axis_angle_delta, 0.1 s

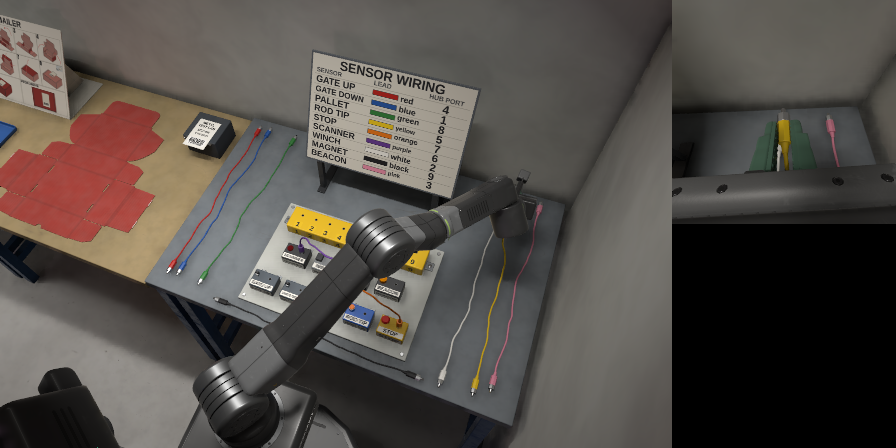R 799 -449 953, 81 -3 -59, -2 -100 2, 13. Base. Camera -119 -367 2116, 49 24 -84, 34 -94 -6

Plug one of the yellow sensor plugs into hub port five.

position: -2.9 4.4 3.9; rotation: -0.58 0.66 0.47 11.7; gripper: 0.0
base: 0.0 0.0 0.0
